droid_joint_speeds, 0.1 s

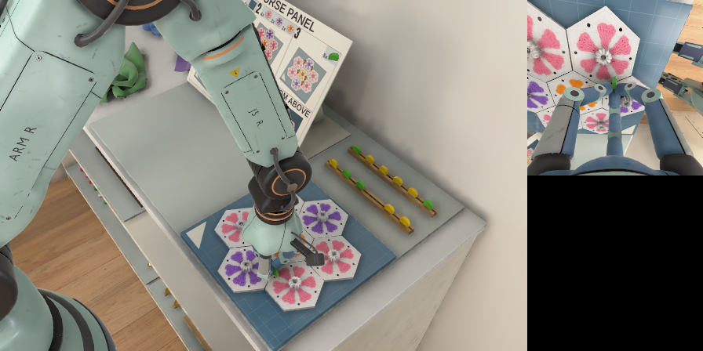R joints 10 29 126 6 21 -173, 360 -64 55, -3 3 -100, -92 40 4, 2, tips 0 -13 146, 8 4 145, -6 2 143. Torso joints 291. Base. Camera 74 -425 776, 41 54 -73, 79 -61 -1

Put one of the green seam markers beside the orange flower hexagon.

[0.00, -0.19, 0.03, -0.04, 0.15, 0.05, 1.00, 0.000, 0.000, 0.000, 0.000, 0.000, 0.000, 0.000, 0.000, 0.000, 0.000, 0.000, 0.000, 0.00]
